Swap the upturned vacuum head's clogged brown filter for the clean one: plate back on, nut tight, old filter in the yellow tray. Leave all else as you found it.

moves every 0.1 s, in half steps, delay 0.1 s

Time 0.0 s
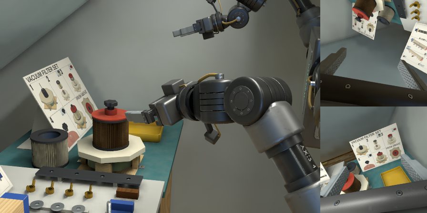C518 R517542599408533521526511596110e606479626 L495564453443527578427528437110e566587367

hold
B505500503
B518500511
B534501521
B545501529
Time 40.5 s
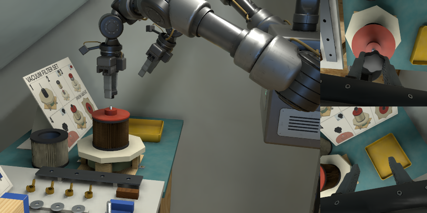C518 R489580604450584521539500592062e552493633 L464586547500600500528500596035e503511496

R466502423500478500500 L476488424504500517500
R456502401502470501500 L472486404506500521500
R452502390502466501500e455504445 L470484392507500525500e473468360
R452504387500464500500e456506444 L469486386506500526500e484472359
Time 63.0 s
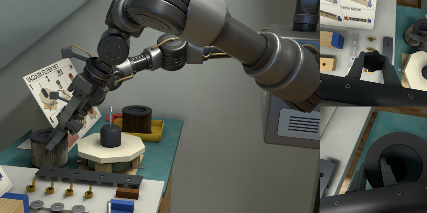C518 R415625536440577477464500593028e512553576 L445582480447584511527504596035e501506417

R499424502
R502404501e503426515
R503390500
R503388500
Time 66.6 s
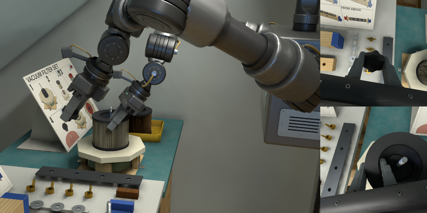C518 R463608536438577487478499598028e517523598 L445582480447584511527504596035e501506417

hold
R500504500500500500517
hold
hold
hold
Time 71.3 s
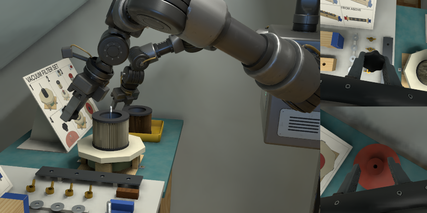C518 R459638667468584544581500558058e535550641 L445582480447584511527504596035e501506417

R501528498
hold
R502506501
hold
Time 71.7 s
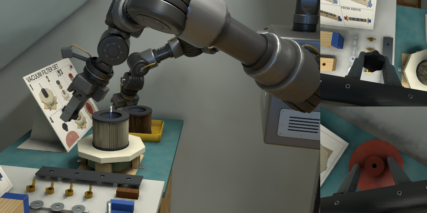C518 R459642666468584544581500558058e534553640 L445582480447584511527504596035e501506417

hold
hold
R500498500500502500460
R500498500500502500460
R500500500500500500460
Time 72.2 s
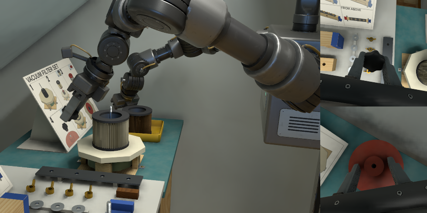C518 R459642666468584545582500557051e534553640 L445582480447584511527504596035e501506417

R500500500502500501460
R500500500500500500463
R500500500500500500500
R500488500
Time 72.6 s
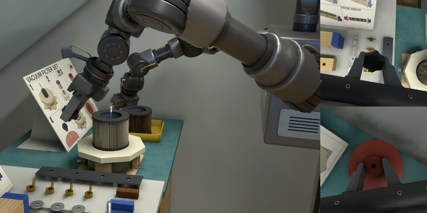C518 R459642666468584545582500558037e534553640 L445582480447584511527504596035e501506417

R500468500
R500438497
R501410490500498500500
R501398474500492500500e514428512
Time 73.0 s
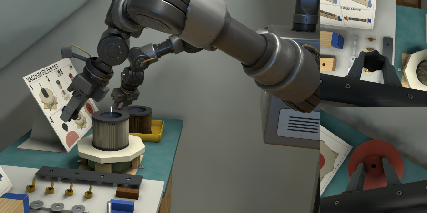C518 R459631666467583545581501558037e536546642 L445582480447584511527504596035e501506417

R502400454500486500500e513428509
R501414432500480500500e513434503
R501432411498476499500
R502446396500472497500
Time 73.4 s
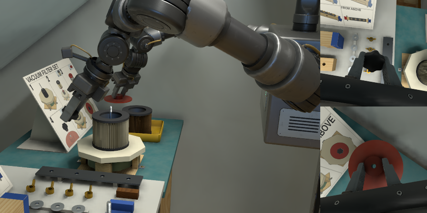C518 R459614653462583540573501568037e539532643 L445582480447584511527504596035e501506417

R503456389501470498500
R502462385500468500500
R502462385500468500500
R503462386498468499500
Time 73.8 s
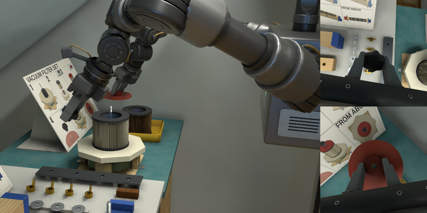C518 R460605630454583532557500582037e538526640 L445582480447584511527504596035e501506417

R505464388498468499500e490468475
R503464386500468500500e488462468
R503462386500468500500
R503462386500468500500
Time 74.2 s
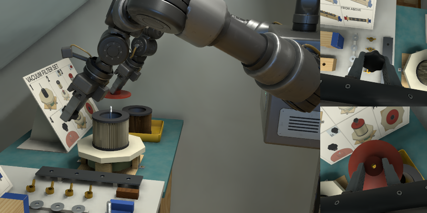C518 R461597607448583520537500593037e535519634 L445582480447584511527504596035e501506417

R503462386498468499500
R505462388500468500500
R506464389500468500500
R506464386500468500500e485472456
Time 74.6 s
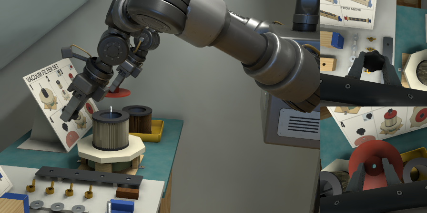C518 R461590584445583508515500599037e532514626 L445582480447584511527504596035e501506417

R505462385498468499500e485470450
R506460386498468499500e486472449
R506462386500468500500e486476449
R505480396499470502500e482490450
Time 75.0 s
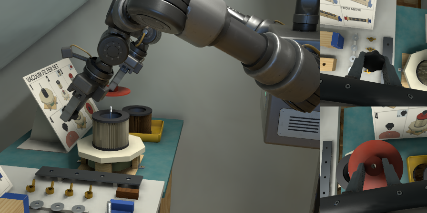C518 R462582560445584496492500600037e529508615 L445582480447584511527504596035e501506417

R505512409499474502500e477508456
R504538437500482500500
R502546470
R501534493
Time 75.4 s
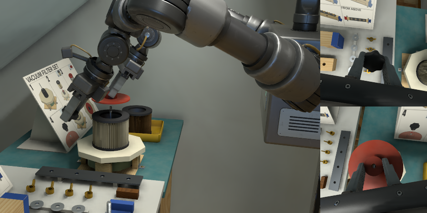C518 R463587547446583489479500598037e524511608 L445582480447584511527504596035e501506417

R502516501
hold
R502500501
hold
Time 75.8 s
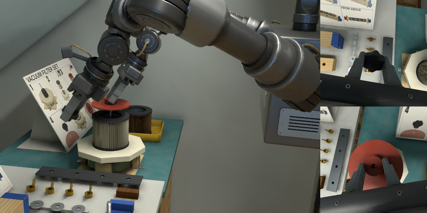C518 R463590547446583489479500598037e524513608 L445582480447584511527504596035e500506417

hold
R500502503
R500504506
R500506503
R502510501
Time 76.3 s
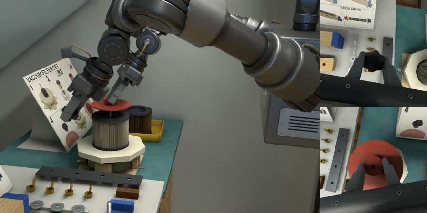C518 R463591547446583489479500598037e523514608 L445582480447584511527504596035e501506417

R500512500
R500512500
hold
hold
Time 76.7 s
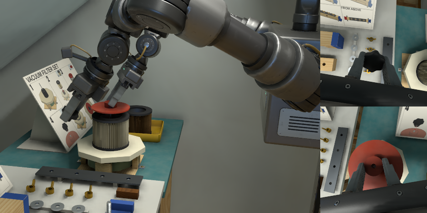C518 R463593547446583489479500598037e523515608 L445582480447584511527504596035e501506417

hold
hold
R500514500
R500528500
R500532500
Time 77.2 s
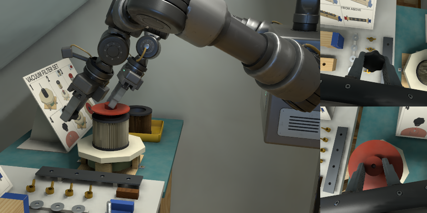C518 R463596547446583489479500598037e522517608 L445582480447584511527504596035e501506417

R500524500
hold
R503504500
R502502501
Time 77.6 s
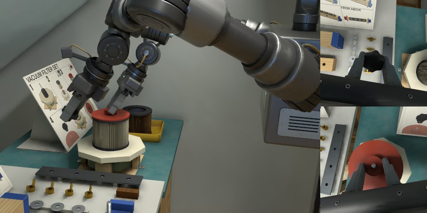C518 R463599547446583488479500598037e521519608 L445582480447584511527504596035e500506417

hold
hold
R500502500500500500524
hold
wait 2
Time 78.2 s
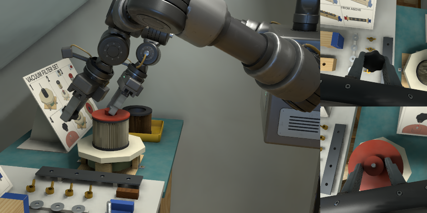C518 R463599547446583488479500598061e521519608 L445582480447584511527504596035e501506417

hold
hold
R502490501 L504498511500500497500
R499470502 L509498532498500493500
R502448507500502500500 L517496560496500486500
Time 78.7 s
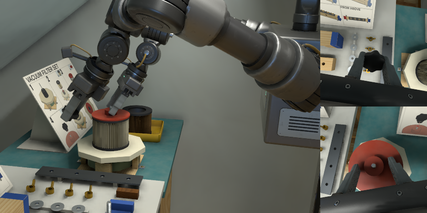C518 R463597547446583488479500598061e522518609 L446582482449585511527504596035e500505420

R509428521500506500500 L523494586496500480500e484478592
R520430544500512500500 L529496601494500476500e484478610
R531448572500522500500 L532498613494502474500e486486620
R539472589500528500500e539466550 L534502617495502472500e488494624
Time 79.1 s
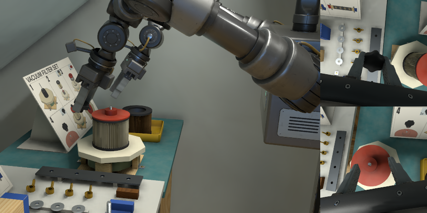C518 R467584556445583493488500599061e528509614 L451581502463593508528503596035e496502441

R542488598500532500500e539474552 L534506614495500472500e493504627
R544492602501532498500e539480552 L534510617495500472500e500512632
R544494602500532497500e542482549 L534514614494500474500e508520634
R545494600500532497500e548468542 L532516613495500475500e516526638
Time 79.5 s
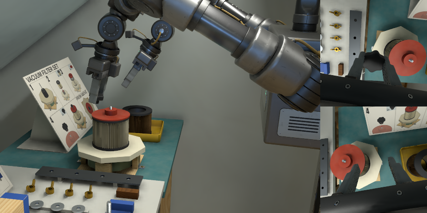C518 R477581578445584506513501599061e536504625 L459584528485599503528501596035e496504468

R545494600500532500500e551468539 L532518607495500475500e524532637
R545492597500532500500e549474538 L528518593497500479500
R544494593501530498500e549472532 L520518568497500485500
R537494577501526498500e541476523 L511522542498500490500
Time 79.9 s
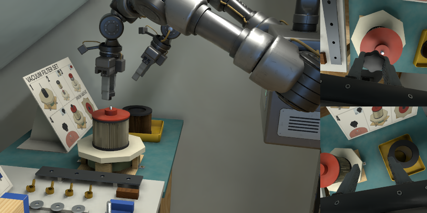C518 R486580598448584518534501594061e547498633 L464587546499600500528500596035e502510493

R525496553501518498500e530486518 L504530520
R515498532501512498500 L499528504
L498518499
hold
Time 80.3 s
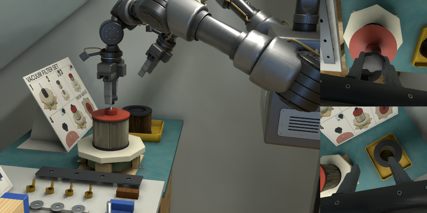C518 R489580604450584522540500591061e551496636 L464592547500600500528500596035e502514497

hold
hold
hold
L500500500
L500504500
